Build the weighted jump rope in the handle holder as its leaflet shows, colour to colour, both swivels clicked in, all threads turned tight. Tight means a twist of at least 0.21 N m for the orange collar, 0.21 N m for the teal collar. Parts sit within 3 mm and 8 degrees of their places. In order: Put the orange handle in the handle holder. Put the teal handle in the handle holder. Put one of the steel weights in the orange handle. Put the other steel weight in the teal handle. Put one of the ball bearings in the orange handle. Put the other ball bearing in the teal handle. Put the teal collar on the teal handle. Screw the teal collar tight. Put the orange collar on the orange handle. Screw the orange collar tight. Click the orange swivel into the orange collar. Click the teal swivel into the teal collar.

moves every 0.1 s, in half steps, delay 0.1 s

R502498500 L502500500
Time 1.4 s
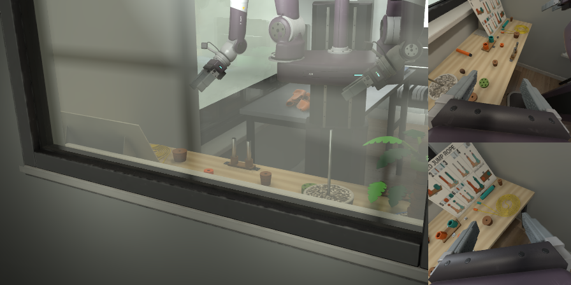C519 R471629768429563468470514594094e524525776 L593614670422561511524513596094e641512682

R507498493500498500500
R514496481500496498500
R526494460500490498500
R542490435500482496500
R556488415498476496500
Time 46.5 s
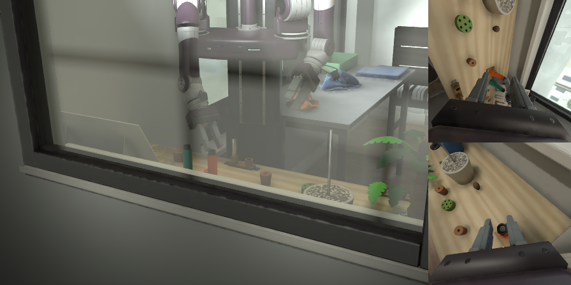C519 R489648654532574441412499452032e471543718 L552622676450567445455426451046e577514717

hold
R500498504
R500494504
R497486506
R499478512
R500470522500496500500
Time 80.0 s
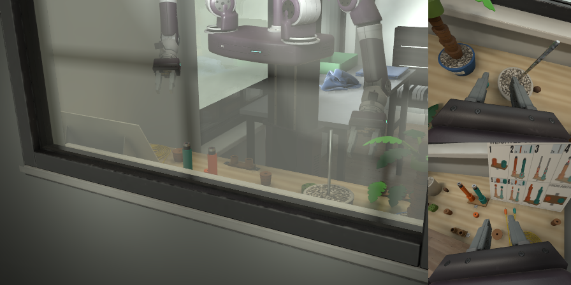C519 R442622740488567427401501516038e458515785 L593645602467565431410501545047e598546664

R487498535 L533592473502492500500
R492500517 L526586478502494500500
L522580484
L519570490
L515558491
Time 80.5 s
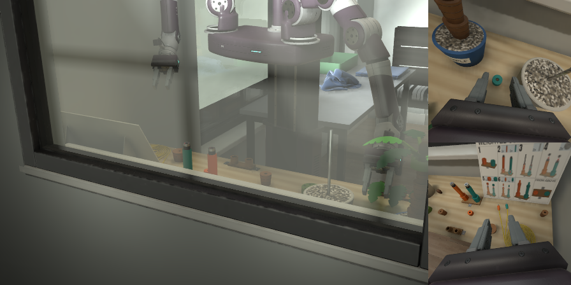C519 R440622746485567427402500520038e458515789 L601669596468566432409499541047e601571662

L509542495
L504524496
L502510498
hold
hold
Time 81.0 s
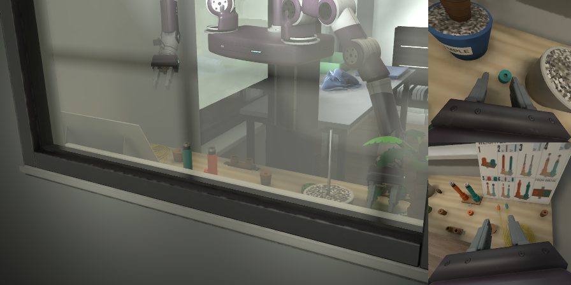C519 R440622746485567427402500520038e458515789 L603678594469566431409499540047e601579663

hold
hold
hold
R496500502 L498498500
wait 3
L492504499
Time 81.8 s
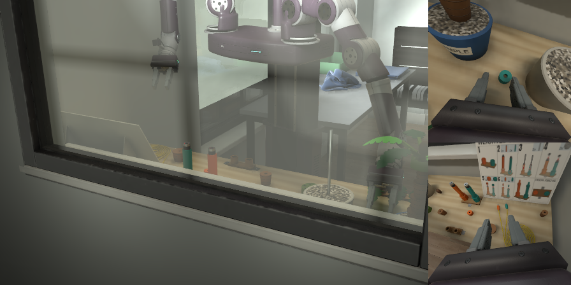C519 R439622746485567427402500520038e457515789 L603678594469566431408500540047e601579663

L484510497
L477516492
L471522487498500500500
L475522484
L483520484
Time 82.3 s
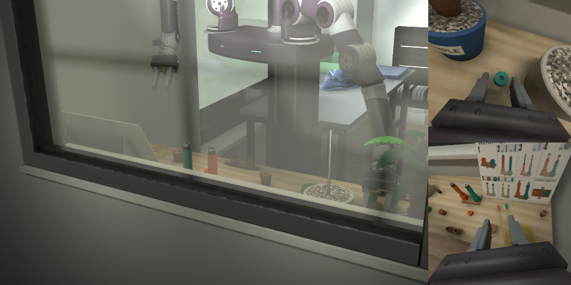C519 R439622746485567427402500520038e457515789 L597683591469565431409500541047e596586662

L491514487
R500500502 L495508491
hold
L500498500500498500475
L500498502
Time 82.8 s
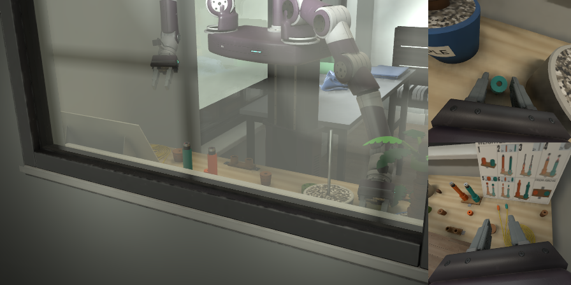C519 R439622746485567427402500520038e457515789 L595686588469565431408500540047e595590662

hold
hold
L500496502
L501492506
L505486512
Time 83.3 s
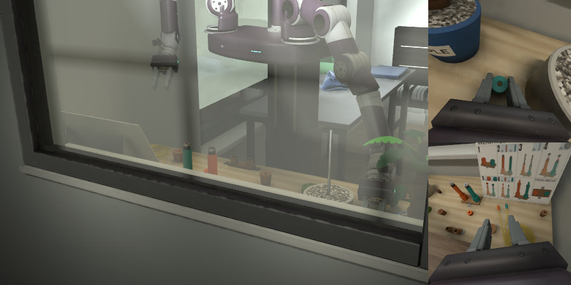C519 R439622746485567427402500520038e457515789 L596685589470565431408500540032e595589662

L510476523
L515468531
L523458538
L524450542500502500500
L520444548
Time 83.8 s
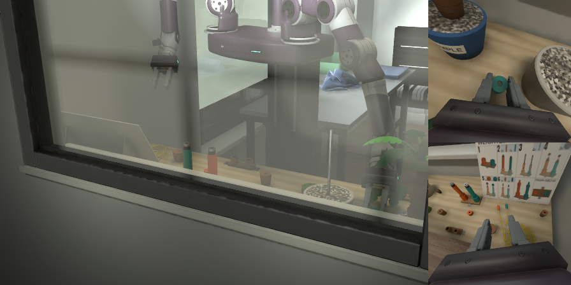C519 R439622746485567427402500520038e457515789 L600676597470565430408500540032e600576664

L511440551502504502500
L487440553504508502500
L459438555506512505500
L429440554507516507500
L403446552509522507500
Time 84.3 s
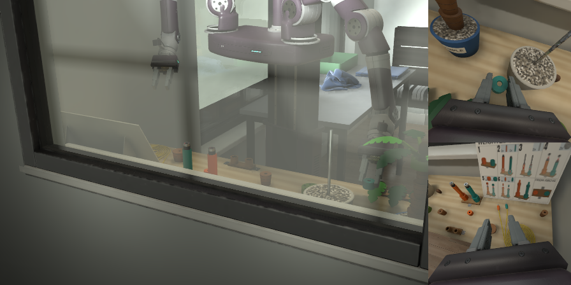C519 R440622746485567427402500520038e457515789 L594660612464567435411497546032e601555667

L391450552509526507500
L387454554509528507500
L385458556507530507500
L382460558505532507500
L382464558504534504500
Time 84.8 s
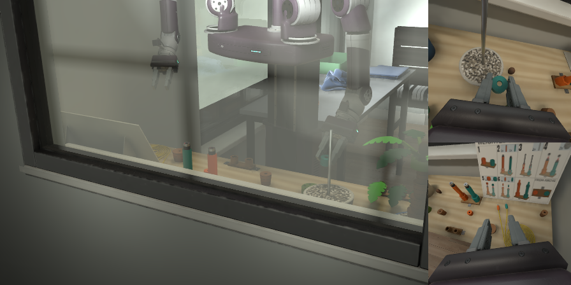C519 R439622746485567427402500520038e457515789 L563648626447570452426489566032e588539666

L382466558504538504500
L382470560502542504500
L382474560500544504500
L384476562498546502500
L384478562494548501500
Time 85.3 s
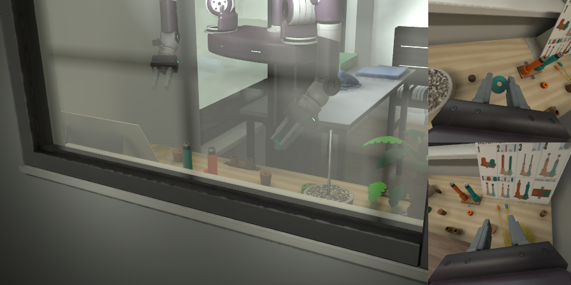C519 R439622746485567427402500520038e457515789 L531640641432569476456488589032e569531665

L382484562494548503500
L384488564493550505500
L386494562491550505500
L386500560490548505500
L392508559491542505500
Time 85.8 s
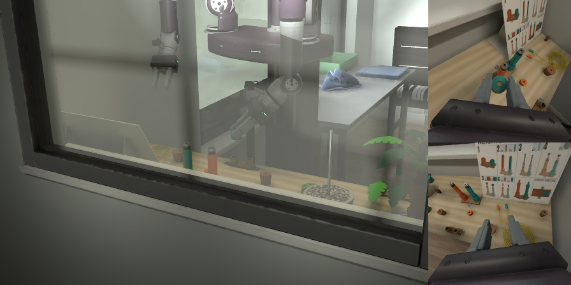C519 R439622746485567427402500520038e458515789 L499638657426567504501496600032e546531667

L401514553493536505500
L418516545494524503500
L437516535496514504500
L458512522
L477508514
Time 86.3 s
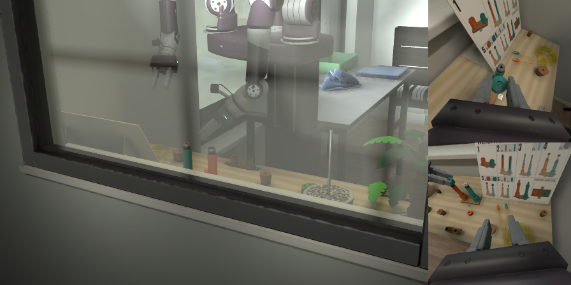C519 R439622746485567427402500520038e458515789 L478643667426566516521500598032e531538672

L491504507
L498500502
hold
hold
hold
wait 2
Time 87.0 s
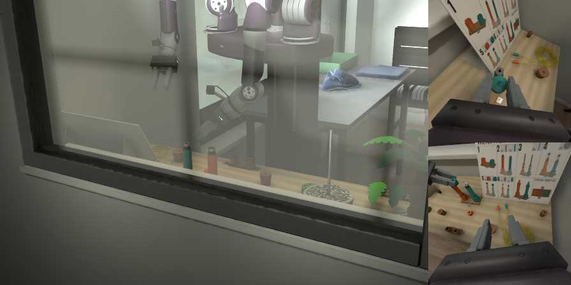C519 R439622746485567427402500520038e457515789 L476644668426566515521500598032e529538673

L504498500
hold
L504498500
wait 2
L494500503
L481500506
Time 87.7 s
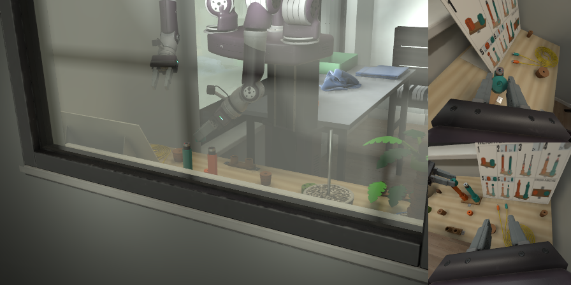C519 R439622746485567427402500520038e457515789 L477644668426566515521500598032e529539673

L467500509
L459502512
L463506511
L473508508500500500500
L488512505
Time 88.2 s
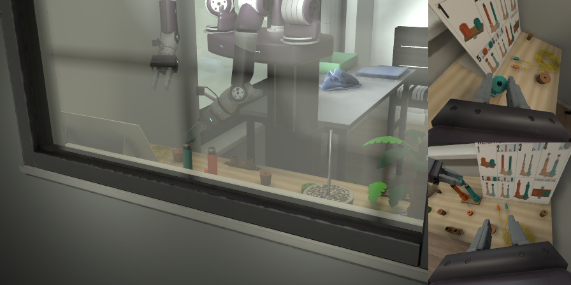C519 R439622746485567427402500520038e457515789 L467645670426566516521500598032e523541676

L498516502
L502516500
L502514500
L502510500
hold
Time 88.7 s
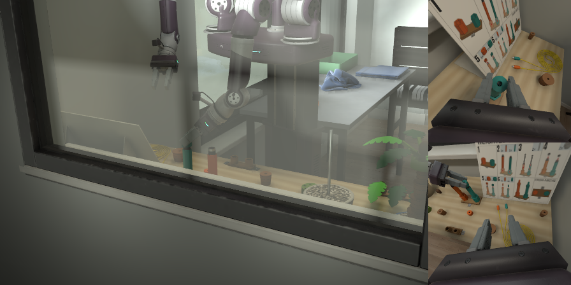C519 R439622746485567427402500520038e457515789 L466650670426566516521500598032e522545675

L504504500
hold
hold
hold
L502498500500500500500
hold
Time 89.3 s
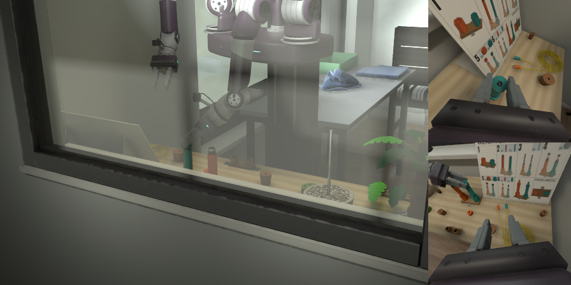C519 R439622746485567427402500520038e457515789 L466650670426565516521500598032e522545675

hold
hold
L502500500500500500515
hold
hold
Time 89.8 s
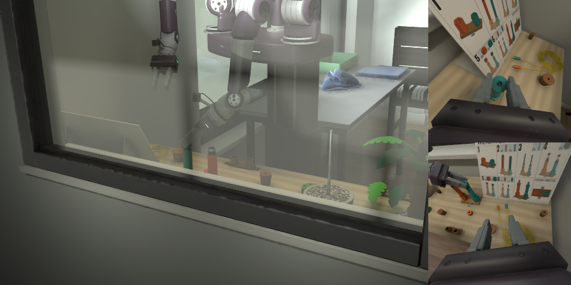C519 R439622746485567427402500520038e457515789 L466650670426565516521500598046e522546675

hold
hold
L504500502496500496500
L504502502493502487500
L504506504491506471500
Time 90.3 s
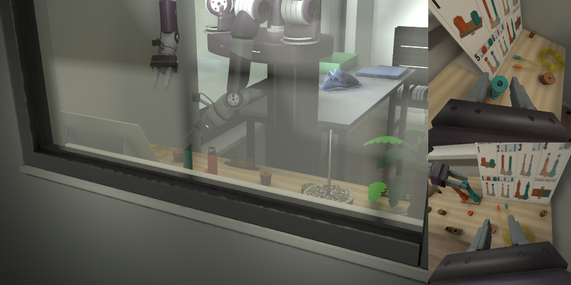C519 R439622746485567427402500520038e457515789 L466651670429569515522501598047e521544676

L504508504484508454500
L506508505481510446500
L508506503481510444500
L508502501484508454500
L506500499489506469500
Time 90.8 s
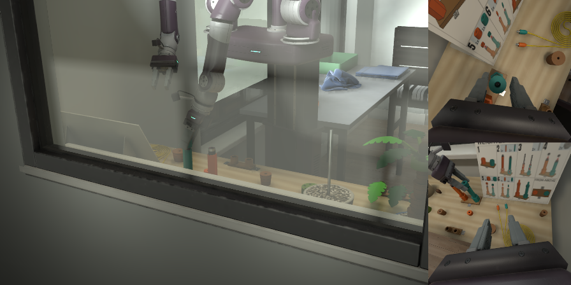C519 R439622746485567427402500520038e457515789 L467653671468594507531503595047e506533681

L506500501494504475500
L506500501494504477500
L506500503494504479500
L504500502496504482500
L504498500494504477500
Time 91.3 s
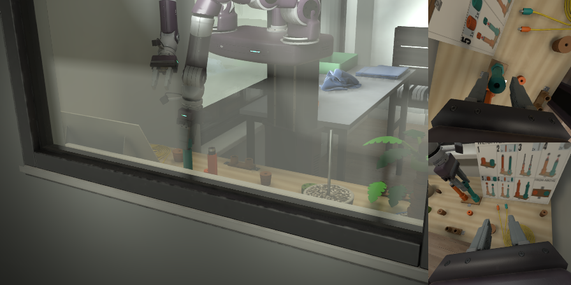C519 R439622746485567427402500520038e458515789 L468653671488599504536501593047e496530682

L506498497492506475500
L505498494493504483500
hold
L502496498
hold
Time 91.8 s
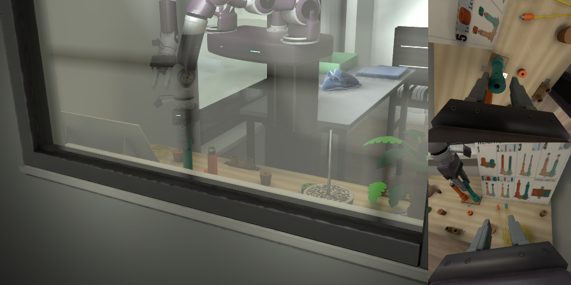C519 R439622746485567427402500520038e458515789 L468653671501600500538499592047e494532684

hold
hold
L504496500498464502497
L504496500498430502500
L504496500500420502500
L502498498500426502500
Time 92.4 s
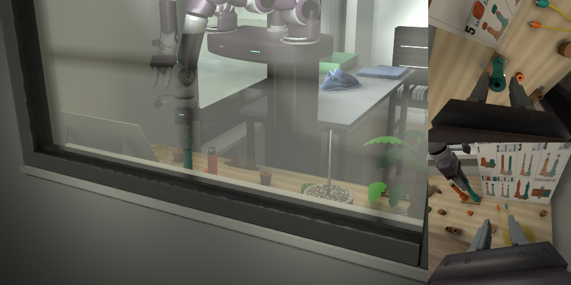C519 R439622746485567427402500520038e457515789 L468653671500600499505501600044e494531685

L502498498500454500500
L502498500500486500478
hold
hold
hold
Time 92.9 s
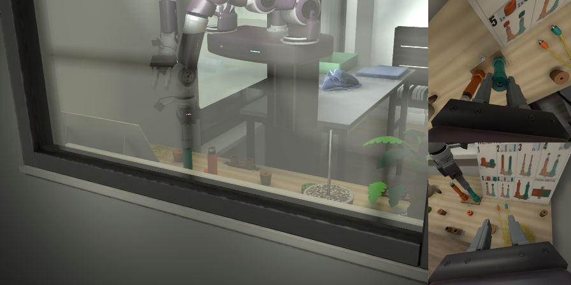C519 R439622746485567427402500520038e457515789 L468653670500600499477501597032e494531685

L504498500500508500500
L504500500500546500500
L502502500500586500500
L502502500500604500500
L502502502500608500500
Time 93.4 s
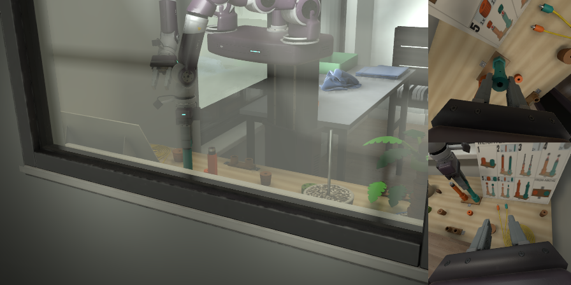C519 R439622746485567427402500520038e457515789 L468653670500600499532501595032e494531684

L502502502500608500500
L504502502500608500500
L504502502502608500500
L504502502500606498500
L504502502500608500500
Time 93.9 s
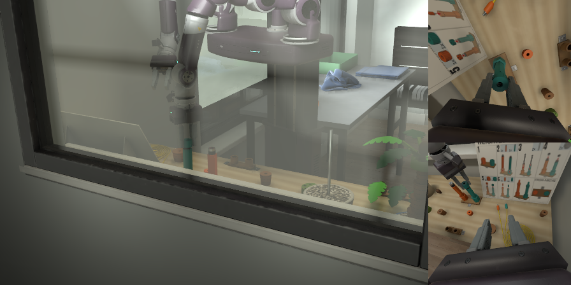C519 R439622746485567427402500520038e457515789 L468653670500600499598500522032e494531684

L504502504500608500500
L504502504500608500500
L504502502500608500500
L504502502500608500500
L504502504500608500500
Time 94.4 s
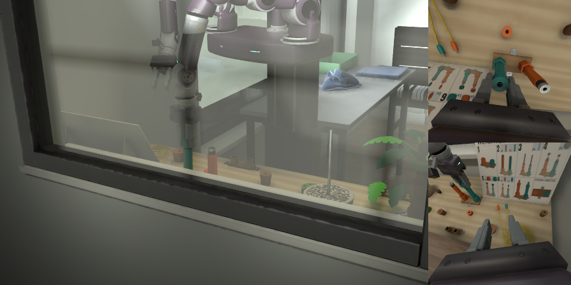C519 R439622746485567427402500520038e457515789 L468653670500600499568499427032e494531685

L504502504500608500500
L504502502502608498500
L504502502502608498500
L506502503502608500500
L504502504502608500500
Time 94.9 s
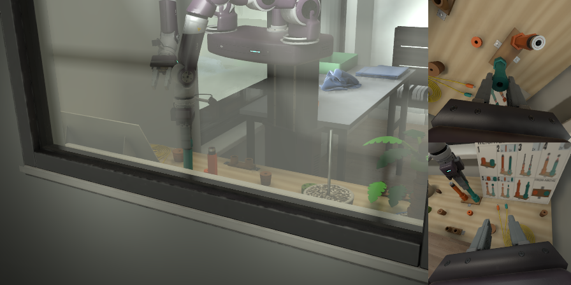C519 R439622746485567427402500520038e457515789 L468653670500600499472499404032e494531685

L504502504502608498500
L504502502500608498500
L504502502502608500500
L504502502502608500500
L504502502500608498500
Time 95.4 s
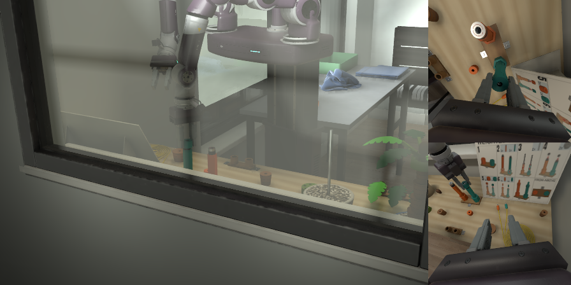C519 R439622746485567427402500520038e457515789 L468653670499600499403499475032e494532685

L504500502500608498500
L504500502500608500500
L504500502500608500500
L504500502502598500500
L504500502502560500500
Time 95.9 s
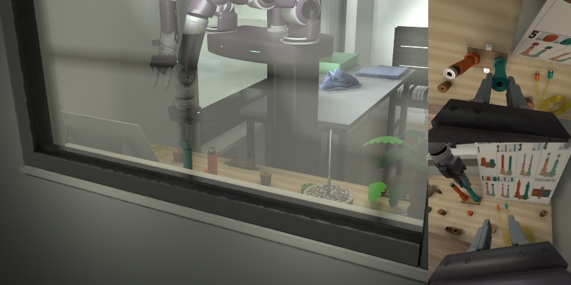C519 R439622746485567427402500520038e457515789 L468653670500600499427501569032e494532685

L502500502502522500500
L502500502
hold
L502500502502490502512
L502500502502452502500
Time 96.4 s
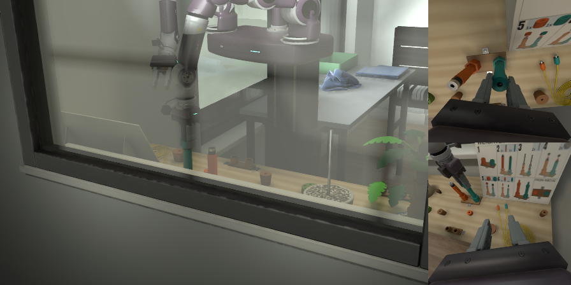C519 R439622746485567427402500520038e457515789 L468653670500600499433501574033e494532685

L502500502504414502500
L502498500504396500500
L502498500502392500500
L502498500500394500500
L502498500500394500500
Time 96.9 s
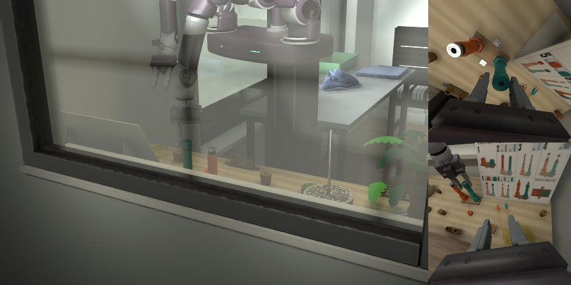C519 R439622746485567427402500520038e457515789 L468653671499600500401499489044e494532684

L502498500502394500500
L502498500502394500500
L502498500500394498500
L504500500500394498500
L504500500502394500500
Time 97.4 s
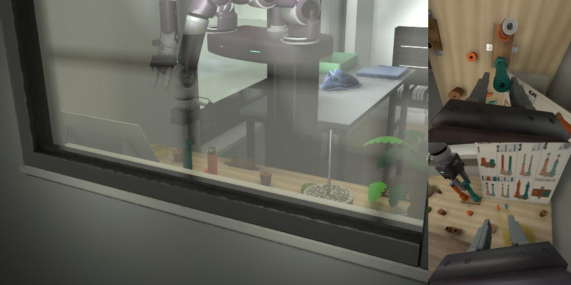C519 R439622746485567427402500520038e457515789 L468654671500600500458500409044e494532685

L502498500502394500500
L502498500500394500500
L504498500500394500500
L504498500502394500500
L502498500502392500500
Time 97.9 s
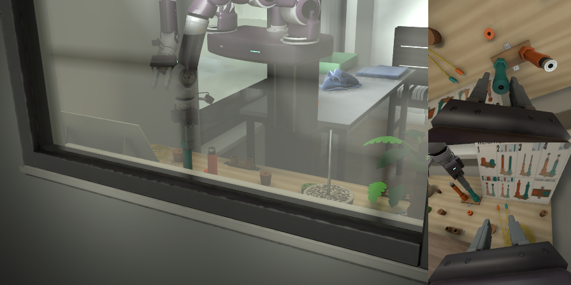C519 R439622746485567427402500520038e457515789 L468653671499600500556501417044e495532684

L502498500502394500500
L502498500500394500500
L502498500500392500500
L502498500502394500500
L504498500502394500500
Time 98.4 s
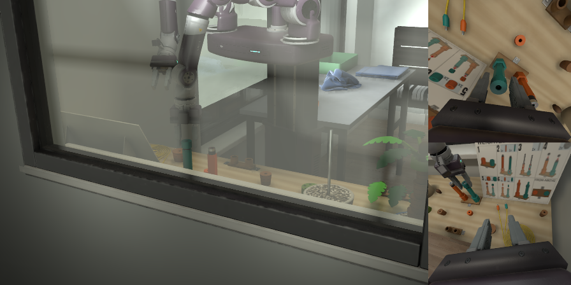C519 R439622746485567427402500520038e457515789 L468653671499600500600501506044e495532684

L504500500500394500500
L502500500500394500500
L502498500502394500500
L504498500502394500500
L502498500500394500500
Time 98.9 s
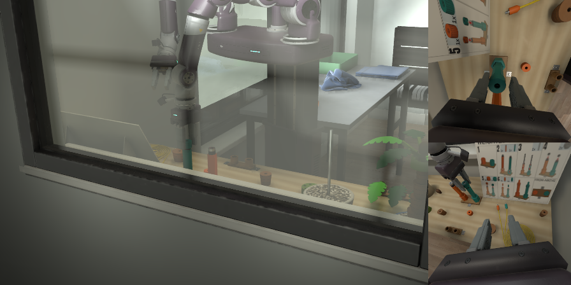C519 R439622746485567427402500520038e457515789 L468654671499600501547500588044e495532684

L502498500500392500500
L502498500500400500500
L502498500500440500500
L504498500500488500478
L504498500500544500500
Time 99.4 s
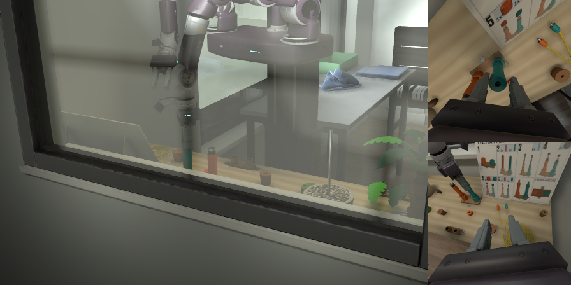C519 R439622746485567427402500520038e457515789 L468653670499600500482500598032e495532685

L504500500500588500500
L502500502500604500500
L502500502500608500500
L504500502500608502500
L504500502500606502500
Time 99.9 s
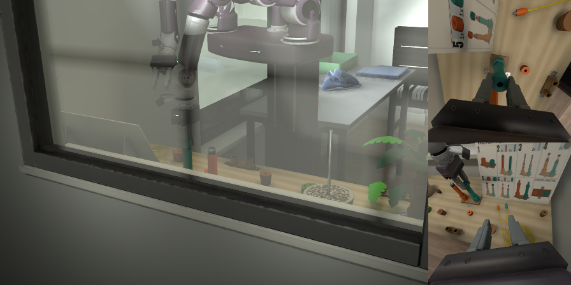C519 R439622746485567427402500520038e457515789 L468653670499600500569501572032e495532685

L504500504500606500500
L504498504500608500500
L504498504502608500500
L504498504502606500500
L504498504500606502500
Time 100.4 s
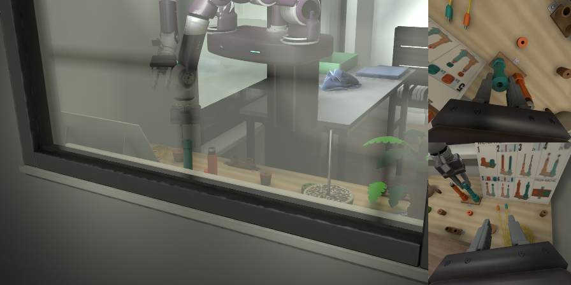C519 R439622746485567427402500520038e458515789 L468654670500600500597500477032e495532685

L502498504500608502500
L502500504500608502500
L504500504502606502500
L504500504502606502500
L504500504502608502500
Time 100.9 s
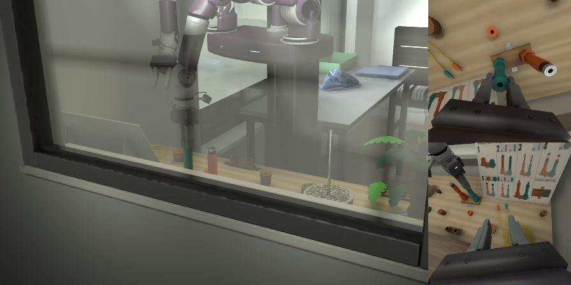C519 R439622746485567427402500520038e458515789 L468654670500600499530499405032e495533685

L504500504502608502500
L504500504502606500500
L504500504502606500500
L504498504502606500500
L504498502502606500500
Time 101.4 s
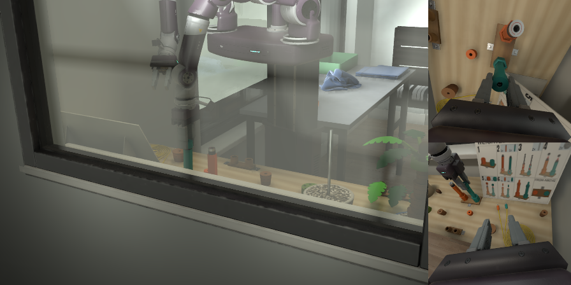C519 R439622746485567427402500520038e458515789 L468654670499600499433499425032e495533685

L504498502502608500500
L504498502502608500500
L502498502502606500500
L502498502502606500500
L502498502500606500500
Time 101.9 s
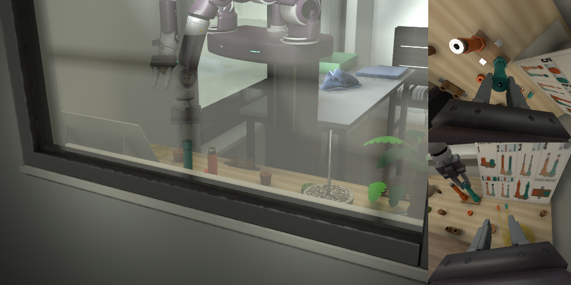C519 R439622746485567427402500520038e458515789 L468654670500600500402500519032e496533685

L502498502500606502500
L502498502502600502500
L502498502502562502500
L500498502502520502500
hold
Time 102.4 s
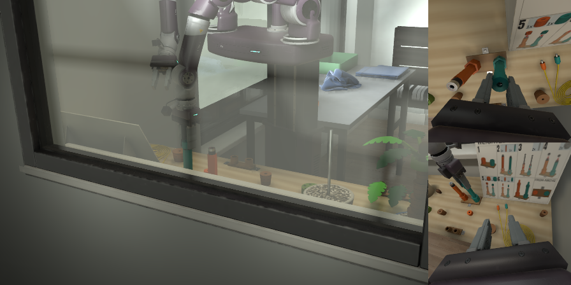C519 R439622746485567427402500520038e458515789 L468654670500600500436500577032e496533685

L500498502502500502500
L500498504502492502512
L500498504502454502500
L498498504504412502500
L500498500502394502500
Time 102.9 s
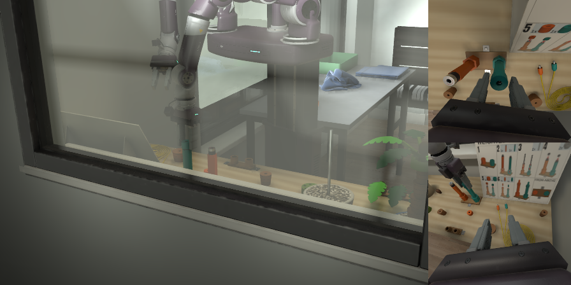C519 R439622747485567427402500520038e457515789 L468654671500600501414499551044e496533685

L502498500502392500500
L502498500502394500500
L502498500500394500500
L504500500500394500500
L502500500502392500500
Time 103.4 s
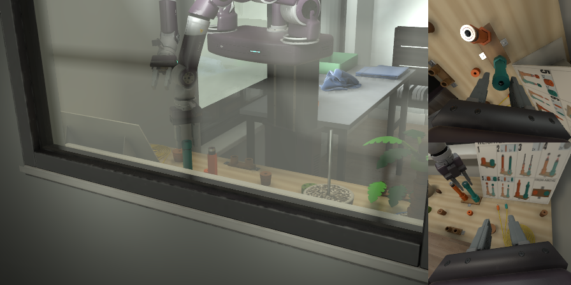C519 R439622746485567427402500520038e457515789 L468654671499600500412499452044e496533685

L502498500502392500500
L504498500502392498500
L504498500502394498500
L502498500502394500500
L502498500502392500500
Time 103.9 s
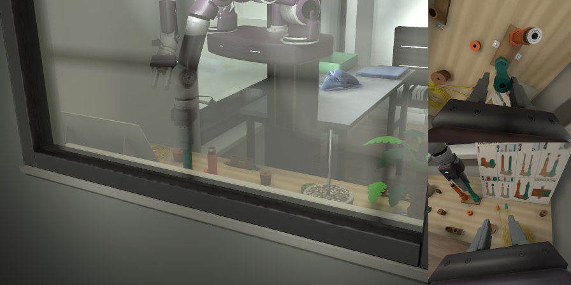C519 R439622746485567427402500520038e457515789 L468654671499600501497501400044e496533685

L504498500502392500500
L502498500502392498500
L502498500502392498500
L502500500502392500500
L504500500502394500500
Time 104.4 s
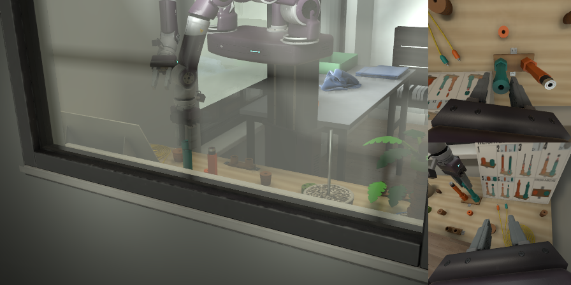C519 R439622746485567427402500520038e457515789 L468654671499600501585502447044e496533685

L504498500500394498500
L504498500500394498500
L502498500502394500500
L502498500502392500500
L502498500502392500500
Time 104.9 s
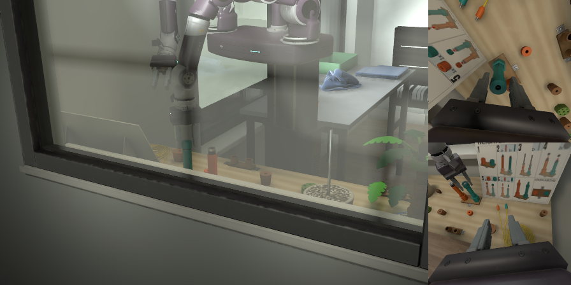C519 R439622746485567427402500520038e457515789 L468654671499600501589500546044e496533685

L502498500500394500500
L504498500500394500500
L504498500502392500500
L502498500502392500500
L502498500500400498500
